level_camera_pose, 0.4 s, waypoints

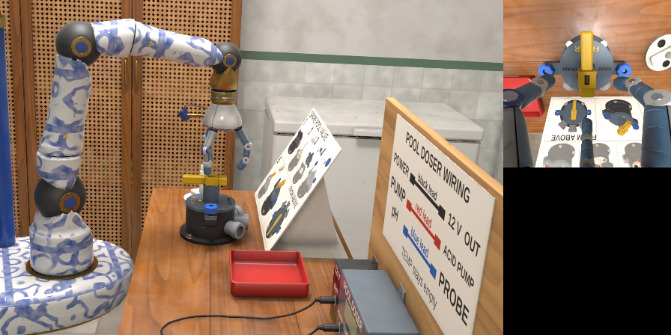R -49 484 1568, -1 100 1, 45 0 89, 88, tips 0 -57 147, 43 25 147, -43 25 147. Camera 1507, 2 30 95, 100 -6 0
R488621642499600501545500589088t500500500i500500500m500500500

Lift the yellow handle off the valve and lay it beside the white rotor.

R488621642499600501545500589061t500514500i489494500m511494500
